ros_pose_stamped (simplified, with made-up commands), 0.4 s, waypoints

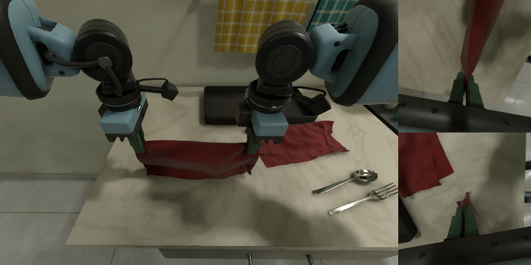R 480 -118 904, 0 -1 -100, -100 1 0, 4. L 484 136 904, 0 0 -100, -100 0 0, 6. Base. Head 0 45. Camera 228 0 1202, 71 0 -71, 0 -100 0
right_pose: {position: {x: 0.4798, y: -0.1181, z: 0.9040}, orientation: {x: 0.705, y: -0.709, z: 0.003, w: 0.002}}
right_gripper: {position: 0.0037}
left_pose: {position: {x: 0.4840, y: 0.1363, z: 0.9040}, orientation: {x: 0.707, y: -0.707, z: -0.003, w: 0.001}}
left_gripper: {position: 0.0065}
base: {forward: 0.0000, left: 0.0000, turn_left: 0.000}
head: {pan: 0.001, tilt: 0.784}

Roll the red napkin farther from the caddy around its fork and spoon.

right_pose: {position: {x: 0.4514, y: -0.1182, z: 0.8775}, orientation: {x: 0.704, y: -0.710, z: 0.003, w: 0.002}}
right_gripper: {position: 0.0025}
left_pose: {position: {x: 0.4555, y: 0.1377, z: 0.8776}, orientation: {x: 0.707, y: -0.708, z: -0.003, w: 0.000}}
left_gripper: {position: 0.0056}
base: {forward: 0.0000, left: -0.0001, turn_left: 0.000}
